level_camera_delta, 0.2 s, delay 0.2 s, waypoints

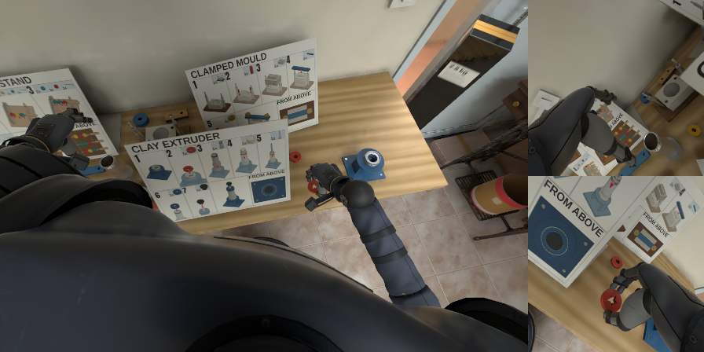R 166 693 247, 0 100 0, -32 0 95, 37, tips 15 20 124, 24 71 126, 6 72 125, -10 40 59, -21 40 53. L -473 510 305, -23 95 24, 0 24 -97, 96, tips 15 12 123, 24 -105 124, 6 -106 125, -10 -40 66, -21 -39 60. Base. Head 18 68. Camera 758, 0 93 37, 100 0 0

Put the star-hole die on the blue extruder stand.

R584448543500507500486t501512498i500494499m500495499r500501498l500501498 L500500500500500500500t500500500i499500500m500500500r500500501l500501500 B500500500
